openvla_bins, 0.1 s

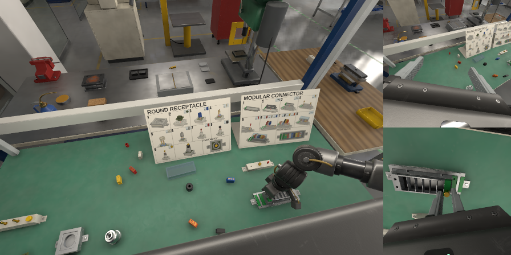R 338 288 741, 0 62 79, -86 40 -32, 21. L -547 155 329, 26 -35 90, 92 36 -12, 110. Base. Head -11 52. Camera 829, 0 -62 -79

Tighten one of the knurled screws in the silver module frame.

129 128 128 128 104 98 48 128 128 128 128 128 128 255 128 128 128 128 128
